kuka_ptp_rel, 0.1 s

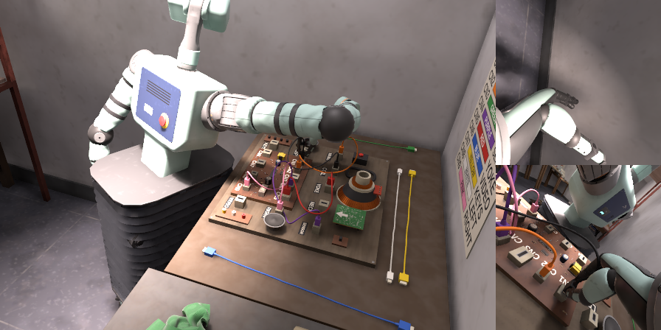R joints 79 103 -77 120 -67 90 58, 338 -306 869, -12 2 -99, -49 87 8, 2, tips 13 28 104, 13 49 106, 6 38 53. L joints -29 14 -37 52 20 102 100, 53 303 536, 94 1 34, -27 -61 75, 81, tips 13 10 103, 18 -89 104, 3 -90 105. Torso joints 146. Base. Camera -593 -1050 1613, 56 61 -56, 76 -65 4

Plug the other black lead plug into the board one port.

R: PTP_REL {A1 -0.12, A2 -0.11, A3 -0.06, A4 0.02, A5 -0.06, A6 -0.27, A7 0.33}
R: GRIP(0.0)
